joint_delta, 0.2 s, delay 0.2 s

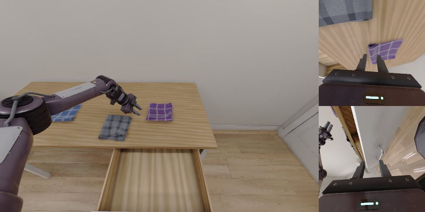R joints -5 53 -114 103 64 17 -57, 87 -73 790, 61 71 -35, -42 -9 -90, 42. L joints 85 30 -104 57 -50 28 21, 649 127 917, 12 -52 -84, 95 -19 26, 29. Torso joints 769. Base. Head 0 45. Camera 136 -1 1482, 70 0 -71, 0 -100 0

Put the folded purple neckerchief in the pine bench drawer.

R582737469770370410487500 L503479495472480513513504 B500500500 E500500
